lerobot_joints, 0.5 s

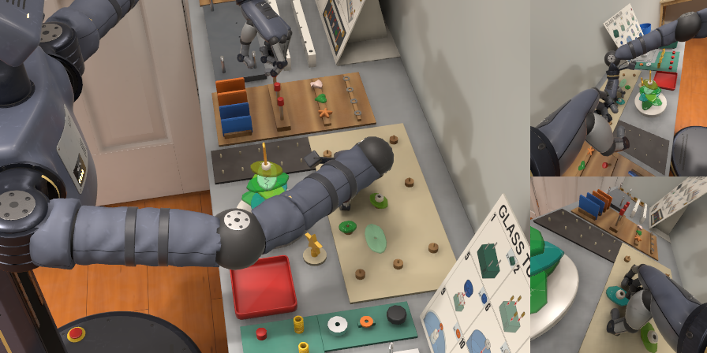R joints 81 7 -89 48 119 -68 -54, 592 50 827, -17 0 -98, 0 100 0, 30, tips 16 16 107, 16 78 107, 6 43 71, -10 41 62, -21 40 56. L joints 89 64 -66 111 110 -72 14, 459 180 1047, -24 -25 -94, -74 67 1, 16, tips 17 -26 107, 18 -68 108, 7 -44 74, -9 -41 66, -21 -39 60. Torso joints 605. Camera 459 -1107 2012, -1 72 -69, 99 -7 -8
{"right_j1.pos": 80.5, "right_j2.pos": 6.6, "right_j3.pos": -88.5, "right_j4.pos": 47.6, "right_j5.pos": 118.5, "right_j6.pos": -67.9, "right_j7.pos": -54.2, "right_grip.pos": 31, "right_thumb_x.pos": 15.7, "right_thumb_y.pos": 15.7, "right_thumb_z.pos": 107.0, "right_index_x.pos": 15.9, "right_index_y.pos": 78.4, "right_index_z.pos": 107.3, "right_middle_x.pos": 6.2, "right_middle_y.pos": 43.2, "right_middle_z.pos": 71.5, "right_ring_x.pos": -9.7, "right_ring_y.pos": 40.9, "right_ring_z.pos": 62.1, "right_little_x.pos": -21.4, "right_little_y.pos": 39.8, "right_little_z.pos": 55.8, "left_j1.pos": 88.9, "left_j2.pos": 63.6, "left_j3.pos": -66.3, "left_j4.pos": 111.0, "left_j5.pos": 110.4, "left_j6.pos": -72.3, "left_j7.pos": 14.3, "left_grip.pos": 16, "left_thumb_x.pos": 17.3, "left_thumb_y.pos": -25.5, "left_thumb_z.pos": 106.9, "left_index_x.pos": 17.6, "left_index_y.pos": -68.5, "left_index_z.pos": 107.9, "left_middle_x.pos": 6.6, "left_middle_y.pos": -43.6, "left_middle_z.pos": 74.2, "left_ring_x.pos": -9.5, "left_ring_y.pos": -40.6, "left_ring_z.pos": 65.7, "left_little_x.pos": -21.2, "left_little_y.pos": -38.9, "left_little_z.pos": 59.8, "t1.pos": 605.2}

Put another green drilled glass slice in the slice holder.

{"right_j1.pos": 86.3, "right_j2.pos": 9.7, "right_j3.pos": -88.1, "right_j4.pos": 54.2, "right_j5.pos": 119.6, "right_j6.pos": -69.4, "right_j7.pos": -47.0, "right_grip.pos": 31, "right_thumb_x.pos": 15.6, "right_thumb_y.pos": 15.8, "right_thumb_z.pos": 106.8, "right_index_x.pos": 15.8, "right_index_y.pos": 78.5, "right_index_z.pos": 107.2, "right_middle_x.pos": 6.3, "right_middle_y.pos": 43.2, "right_middle_z.pos": 74.5, "right_ring_x.pos": -9.7, "right_ring_y.pos": 41.2, "right_ring_z.pos": 64.7, "right_little_x.pos": -21.7, "right_little_y.pos": 39.7, "right_little_z.pos": 59.2, "left_j1.pos": 89.1, "left_j2.pos": 63.5, "left_j3.pos": -66.2, "left_j4.pos": 111.0, "left_j5.pos": 110.5, "left_j6.pos": -72.5, "left_j7.pos": 14.4, "left_grip.pos": 16, "left_thumb_x.pos": 17.2, "left_thumb_y.pos": -25.5, "left_thumb_z.pos": 107.1, "left_index_x.pos": 17.3, "left_index_y.pos": -68.3, "left_index_z.pos": 107.9, "left_middle_x.pos": 6.6, "left_middle_y.pos": -43.6, "left_middle_z.pos": 73.8, "left_ring_x.pos": -9.5, "left_ring_y.pos": -40.7, "left_ring_z.pos": 65.7, "left_little_x.pos": -21.1, "left_little_y.pos": -38.9, "left_little_z.pos": 59.9, "t1.pos": 603.8}
